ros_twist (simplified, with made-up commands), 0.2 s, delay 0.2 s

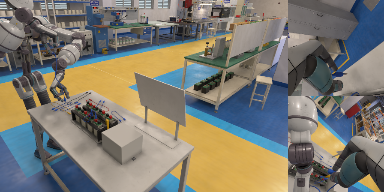R 655 -348 590, 24 -17 -96, 55 84 0, 0, tips 21 42 153, 24 69 155, 9 56 79. L 720 -379 276, 65 -5 -75, 12 99 4, 17, tips 21 -32 153, 23 -84 155, 9 -55 93. Base. Camera 1662 -1358 920, -30 85 -44, 94 35 3

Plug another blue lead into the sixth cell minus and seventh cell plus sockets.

right_twist: {linear: {x: 0.000, y: 0.000, z: 0.000}, angular: {x: 0.00, y: 0.00, z: 0.00}}
right_gripper: {position: 0.000}
right_thumb: {thumb_x: 0.000, thumb_y: 0.000, thumb_z: 0.000}
right_index: {index_x: 0.000, index_y: 0.000, index_z: 0.000}
right_middle: {middle_x: 0.000, middle_y: 0.000, middle_z: 0.000}
left_twist: {linear: {x: 0.000, y: -0.004, z: 0.001}, angular: {x: 0.00, y: 0.00, z: 0.00}}
left_gripper: {position: 0.007}
left_thumb: {thumb_x: 0.001, thumb_y: -0.012, thumb_z: 0.001}
left_index: {index_x: 0.005, index_y: 0.015, index_z: 0.001}
left_middle: {middle_x: 0.000, middle_y: 0.002, middle_z: 0.006}
cmd_vel: {linear: {x: 0.000, y: 0.000}, angular: {z: 0.00}}
